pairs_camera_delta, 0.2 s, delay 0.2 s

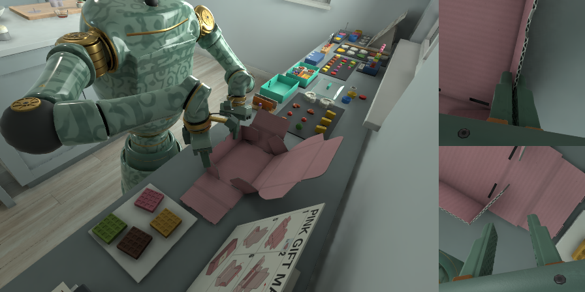R -38 34 672, 11 70 71, 12 70 -71, 36. L 55 -40 885, -4 92 39, -80 -26 54, 3. Base. Camera 1389, 8 -73 -67

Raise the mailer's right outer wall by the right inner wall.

R: position x=-10 y=+51 z=-49 rotation rx=+7.7 ry=+17.9 rz=+24.9 | L: position x=+5 y=-6 z=+1 rotation rx=-5.6 ry=-3.5 rz=+3.2 grip=-3 | base forward=+0 left=+0 turn_left=+0.0
